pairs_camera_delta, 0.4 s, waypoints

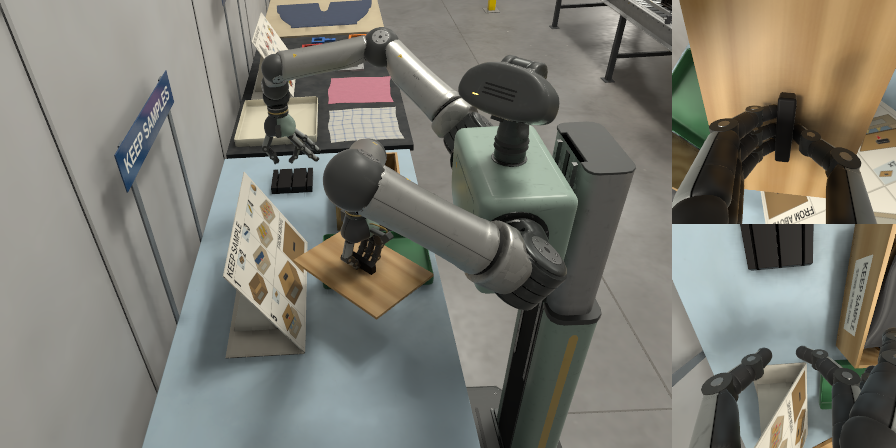R -158 -199 1683, 5 80 60, 100 -4 -2, 27, tips 0 -23 145, 23 103 129, 0 22 147, -23 99 132. L 62 89 1360, 8 78 63, -72 48 -50, 12, tips 0 16 144, 23 -14 146, 0 -14 146, -23 -13 146. Base. Camera 1052, -5 -80 -60

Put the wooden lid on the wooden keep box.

R: position x=+1 y=+0 z=+0 rotation rx=-0.1 ry=-0.4 rz=-0.3 grip=-1 thumb thumb_x=+0 thumb_y=+0 thumb_z=+0 index index_x=+0 index_y=+0 index_z=+0 middle middle_x=+0 middle_y=+0 middle_z=+0 ring ring_x=+0 ring_y=+4 ring_z=-4 | L: position x=+0 y=-2 z=+0 rotation rx=-0.1 ry=+0.0 rz=+0.0 grip=-12 thumb thumb_x=+0 thumb_y=-28 thumb_z=-15 index index_x=+0 index_y=+16 index_z=-7 middle middle_x=+0 middle_y=+15 middle_z=-6 ring ring_x=+0 ring_y=+17 ring_z=-7 | base forward=+1 left=-14 turn_left=-6.5
